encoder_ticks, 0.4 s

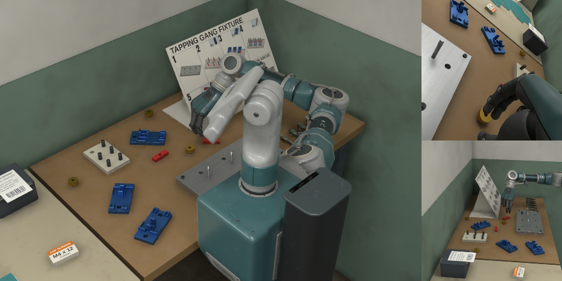R joints 70 65 -66 80 119 -79 -74, 538 -298 80, 4 7 -100, 11 99 7, 23, tips 15 28 124, 23 66 125, 7 66 125, -10 40 66, -21 39 59. Torso joints 598. Base. Camera -507 644 1159, 57 -53 -62, -68 -73 0
2844,2784,1297,2953,3403,1147,1208,23,15,28,124,23,66,125,7,66,125,-10,40,66,-21,39,59,598,0,0,2048

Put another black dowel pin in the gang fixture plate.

2892,2664,1243,2944,3279,1329,1496,24,15,28,124,23,67,125,7,66,125,-10,41,66,-21,39,59,599,0,0,2048
